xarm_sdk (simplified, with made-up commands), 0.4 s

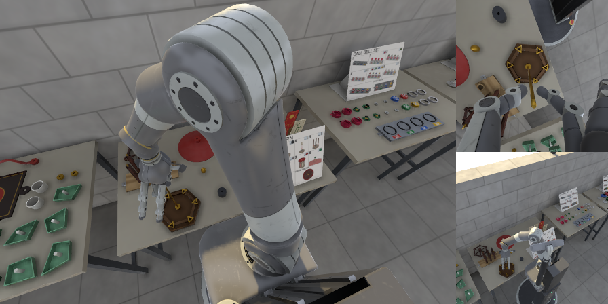R 378 261 1023, -7 5 -100, -88 47 8, 17, tips 0 -21 176, 30 124 157, 0 19 178, -30 124 157. Base. Camera 9 133 1680, 55 -19 -81, -33 -95 0
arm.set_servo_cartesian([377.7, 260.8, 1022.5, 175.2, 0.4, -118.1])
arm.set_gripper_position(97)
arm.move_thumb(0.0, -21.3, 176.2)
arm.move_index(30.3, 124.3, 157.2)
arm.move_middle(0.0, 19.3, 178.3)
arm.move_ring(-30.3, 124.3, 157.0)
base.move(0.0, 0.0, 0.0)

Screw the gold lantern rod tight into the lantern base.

arm.set_servo_cartesian([378.5, 260.8, 1022.6, 175.2, 0.1, -87.1])
arm.set_gripper_position(3)
arm.move_thumb(0.0, -11.8, 176.2)
arm.move_index(30.3, 124.3, 157.3)
arm.move_middle(0.0, 10.7, 178.3)
arm.move_ring(-30.3, 124.4, 156.9)
base.move(0.3, 0.0, 0.0)
